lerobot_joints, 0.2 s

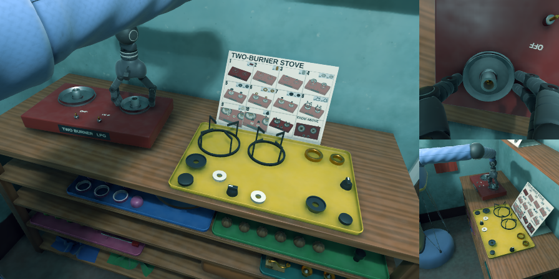R joints 96 14 -115 83 -66 8 52, 839 12 100, 1 2 -100, -30 95 2, 108, tips 0 -68 177, 15 63 178, -15 63 178. Torso joints 750. Base. Camera 13 -562 677, 75 24 -61, 33 -94 5
{"j1.pos": 95.9, "j2.pos": 14.0, "j3.pos": -114.6, "j4.pos": 83.1, "j5.pos": -66.2, "j6.pos": 7.9, "j7.pos": 52.4, "grip.pos": 71, "thumb_x.pos": 0.0, "thumb_y.pos": -67.6, "thumb_z.pos": 176.7, "index_x.pos": 15.2, "index_y.pos": 62.8, "index_z.pos": 178.3, "middle_x.pos": -15.2, "middle_y.pos": 63.3, "middle_z.pos": 178.5, "t1.pos": 750.2, "forward.pos": 0.0, "left.pos": 0.0, "turn_left.pos": 0.0}

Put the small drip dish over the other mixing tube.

{"j1.pos": 96.4, "j2.pos": 14.1, "j3.pos": -114.2, "j4.pos": 83.5, "j5.pos": -66.7, "j6.pos": 8.2, "j7.pos": 52.6, "grip.pos": 76, "thumb_x.pos": 0.0, "thumb_y.pos": -72.1, "thumb_z.pos": 176.7, "index_x.pos": 15.2, "index_y.pos": 68.4, "index_z.pos": 178.3, "middle_x.pos": -15.2, "middle_y.pos": 68.3, "middle_z.pos": 178.5, "t1.pos": 750.3, "forward.pos": 0.0, "left.pos": 0.0, "turn_left.pos": 0.0}
